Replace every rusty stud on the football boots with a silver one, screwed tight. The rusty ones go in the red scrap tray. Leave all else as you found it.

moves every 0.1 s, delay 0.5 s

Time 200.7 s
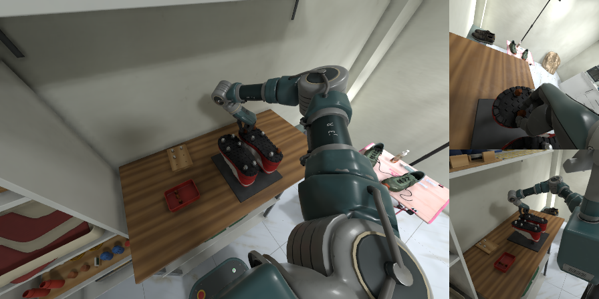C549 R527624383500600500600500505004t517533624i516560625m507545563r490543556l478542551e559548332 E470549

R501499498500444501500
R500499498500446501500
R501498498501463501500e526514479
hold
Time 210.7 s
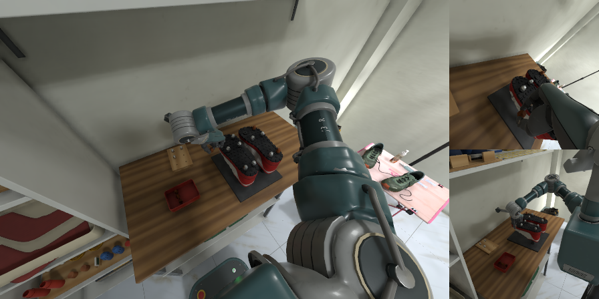C549 R487619347500600500564500577004t515533624i516559626m507545563r490543556l478542551e550545334 E470549

R473540475500509501500
R474540475500509500500
R477534479500509500500
R482526483500508501500
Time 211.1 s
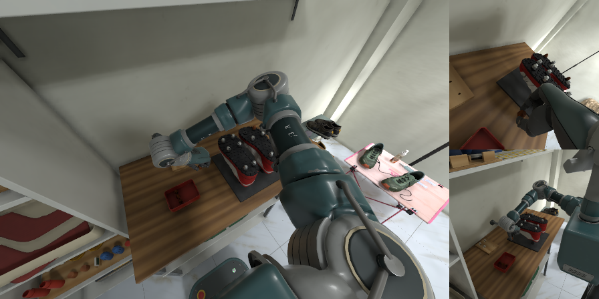C549 R475634336500600500575499567004t515533624i516559626m507545563r490543556l478542551e530552336 E470549

R489516489500505501500
R495507494
hold
hold
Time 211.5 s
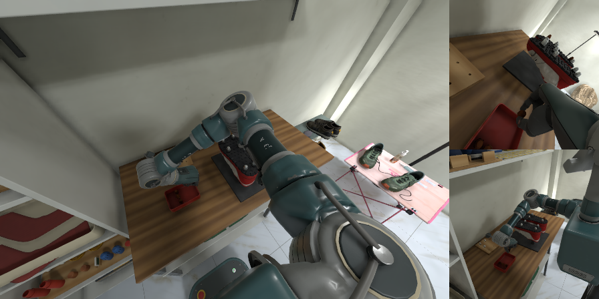C549 R464651327501600500583499556004t515533624i516559626m507545563r490543556l478542551e513564333 E470549

hold
hold
R499499500
hold
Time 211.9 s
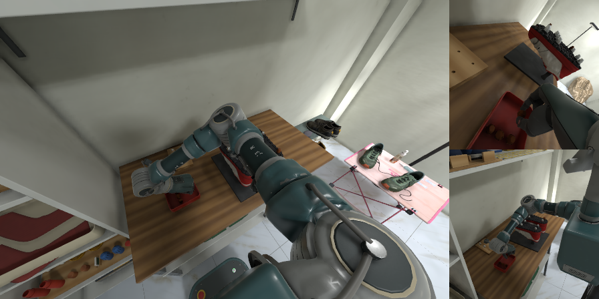C549 R460657324500600500586500551004t515533624i516559626m507545563r490543556l478542551e507571330 E470549

R499499500
hold
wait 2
R500509498
R500517497
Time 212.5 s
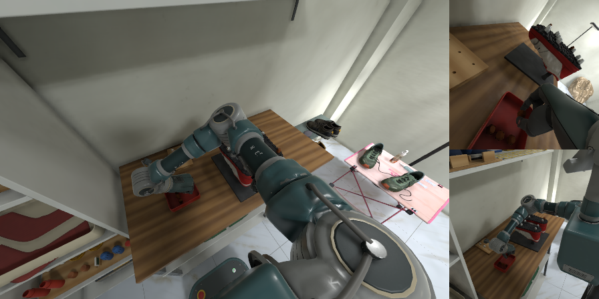C549 R460657324500600500586500551004t515533624i516559626m507545563r490543556l478542551e507571330 E470549

R501520496
R500517497
R500513497
R500509497
R500504498
hold
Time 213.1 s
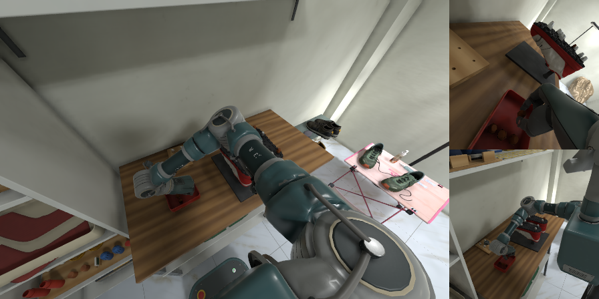C549 R460661323500600500586500551004t515533624i516559626m507545563r490543556l478542551e506573329 E470549

hold
hold
R500499499t501508498i501492498
R500499499500499500500t500501500i500499500
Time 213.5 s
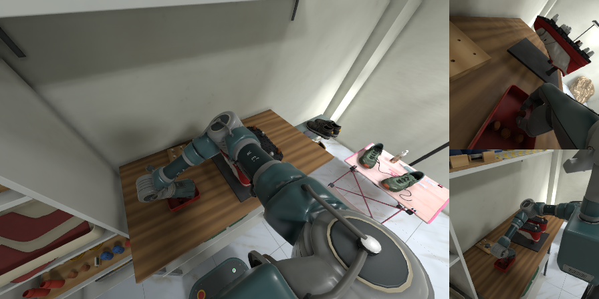C549 R460666323500600500586500551004t515533624i516559626m507545563r490543556l478542551e505576328 E470549

R500498499500498500500t500499500i500501500
R500496499500497500500t500499500i500501500
R500489499t500498499i500502499
R499481500t501497500i500502500
R496471505t500492500i499509500m500498503r500498503l500499503
R493467513500499500500t500490500i499511500m500499504r500499503
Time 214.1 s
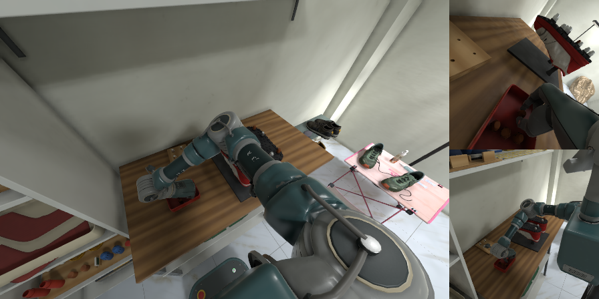C549 R460666323500600500586500552005t515532624i516560626m507545563r490543556l478542551e505576328 E470549

R486476528500494500500t500493500m500499507r500498506l501498506
R479490540500488500500m500500506r500499504l500499503
R475499547500482499500m500500506r500500504l500500503
R474500548501478500500r500500502l500500502
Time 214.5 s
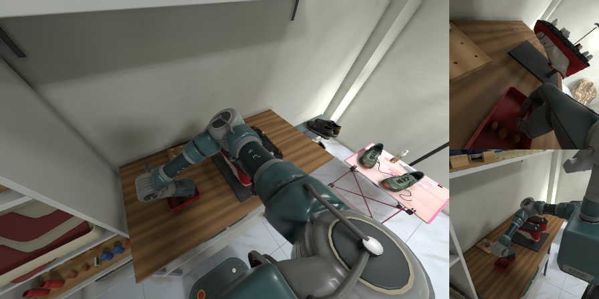C549 R460662323500600500584500554009t515530624i516562626m507545563r490543556l478542551e506573329 E470549

R475501549501475500500r500500502
R475501548501474500500m499500501r500500502
R475501549500474500500r500500502l501500501
R475501548500475501500m500500501r500499501
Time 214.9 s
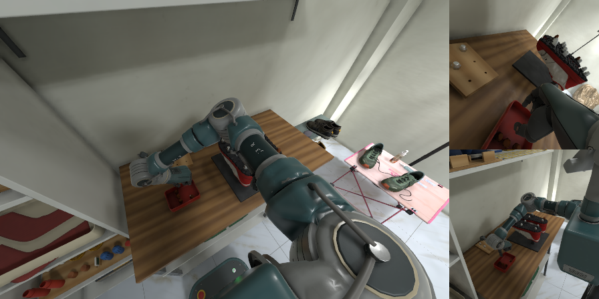C549 R455653334500600500580501561022t515521624i515573626m507543570r490541562l478540556e506567330 E470549

R477502544501475501500
R480503537501475501500l500499501
R486507525501478501500
R492510514501483501500e505515500
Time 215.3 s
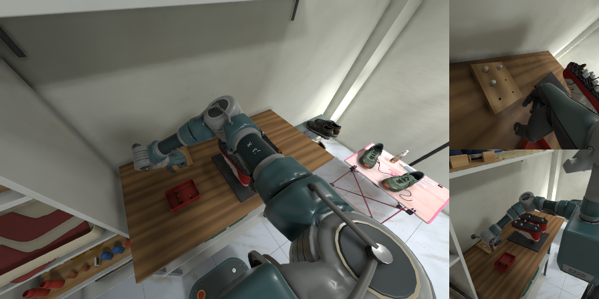C549 R445654353501600500556500583023t515520624i515573626m506543574r490541565l478540558e503565329 E470549

R496509505500490501500
hold
hold
R500499498501500500500
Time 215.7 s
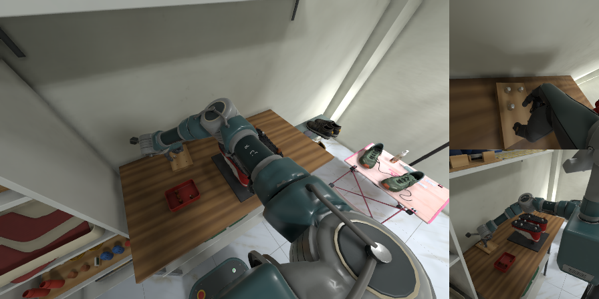C549 R436654372501600500525500597023t515520624i515573626m506543574r490540566l479539559e501567328 E470549

hold
hold
R500507499t500504500i500494500
R500513498
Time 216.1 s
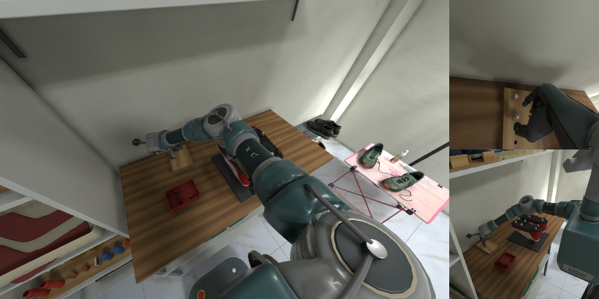C549 R434658376500600499509501600023t515520624i515573626m506543574r490540566l479539560e503570328 E470549

R500515498t500504500i500494500
R500510498t499504500i500494500
R500506499i500494500
R500503499t500504500i501494500
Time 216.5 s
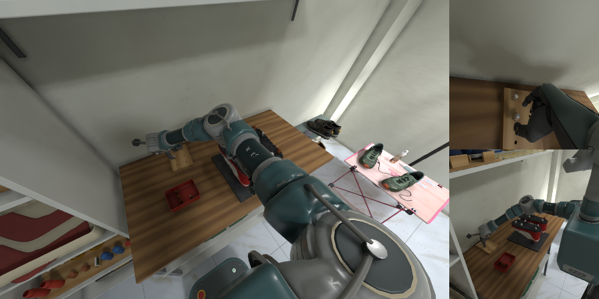C549 R434658376500600500509500600023t515520624i515573626m506543574r490540566l479539560e503570328 E470549

Rt501504500i501494500
Rt500504500i500494500
Rt500504500i501493499
Rt500501500i500496499
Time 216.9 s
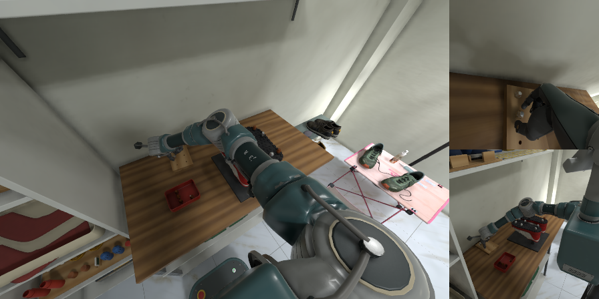C549 R434663376500600500509500600015t515525624i515566626m507543574r490540566l479539560e502574327 E470549

Rt500505499i501494498m500500499l500500499
R500499498t501509497i502490496m500500497r500500497l501500497
R500494498t501512497i502488496
R500488499t501511497i502488496m500500497r500500497l501501497
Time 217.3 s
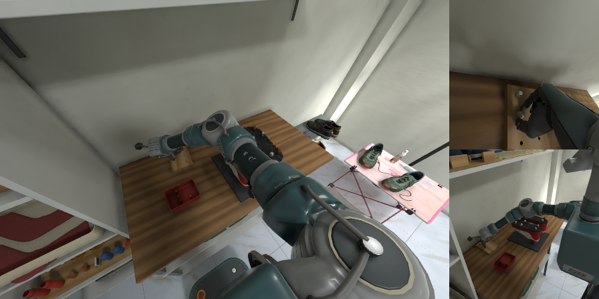C549 R434663376500600500509500600007t515530624i516559626m506543574r490540566l479539560e501574326 E470549

R501489503m500500497r500500497l501501497
R501495507m500500497r500500497
R500505505m500500497r500500497l500500498
R499510501
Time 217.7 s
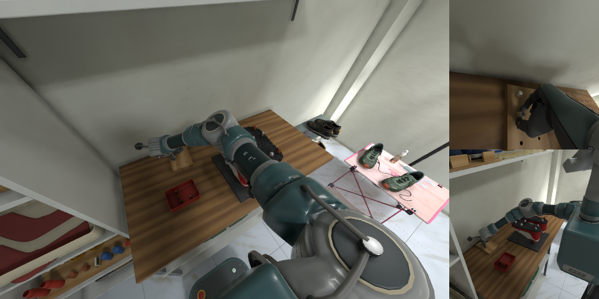C549 R434663376500600500509500600005t515530624i516558626m507544573r490540565l479539559e501574326 E470549

R500511498m500500497r500501497l500500498
R501508499
R501508498m500500497l500501498
hold
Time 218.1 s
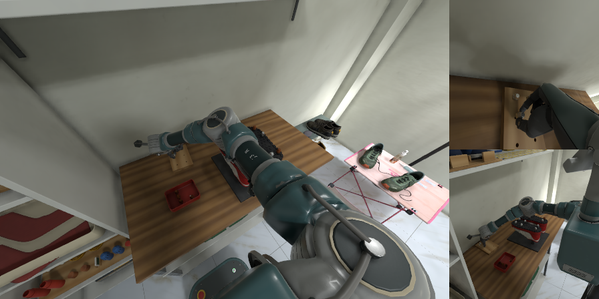C549 R435660378500600500509500600005t515530624i516557626m507544569r490540561l479540555e502573327 E470549

Rt502511497i502490497m500501498r499501499l500501499
R500505498
hold
Ri501491497m500500499r500502499l500501500
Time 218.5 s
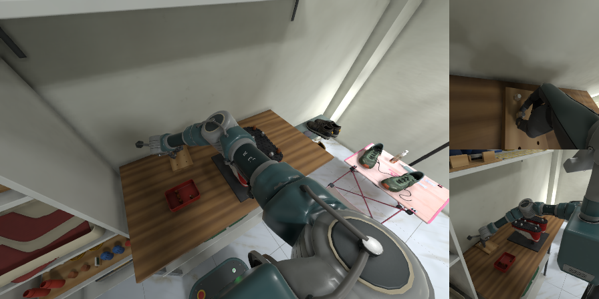C549 R434663379500600500509500600005t515531624i516557625m507544566r491541558l479540553e501575327 E470549

R500500497
R500492497
R502479498t502512496
R507464499
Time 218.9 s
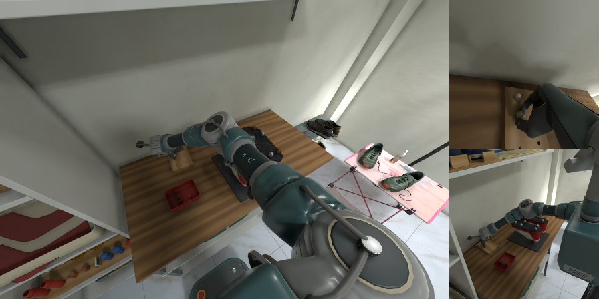C549 R434664379500600500509500600006t515530624i517556625m507545563r490541557l478541551e500575326 E470549

R516456500500499500500
R528456500500498500500
R537460501500497500500
R543464502499497500500
